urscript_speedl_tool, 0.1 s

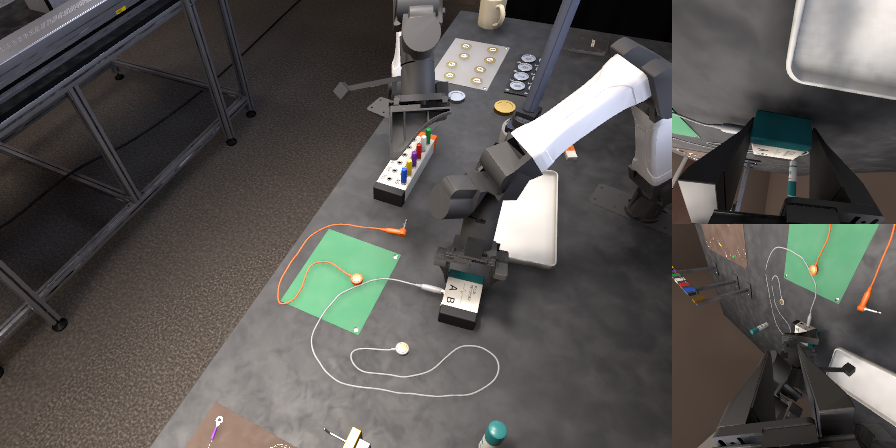R 57 549 620, -1 70 -71, 3 71 70, 34. L 187 772 498, -18 85 -50, 94 0 -34, 71. Camera 792, -6 76 65, 100 8 0

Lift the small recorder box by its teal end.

speedl(in_tool([0.000, 0.000, 0.000, 0.00, 0.00, 0.00]), a=5) # right
rq_move(141) # right
speedl(in_tool([0.000, 0.000, 0.000, 0.00, 0.00, 0.00]), a=5) # left
rq_move(68) # left
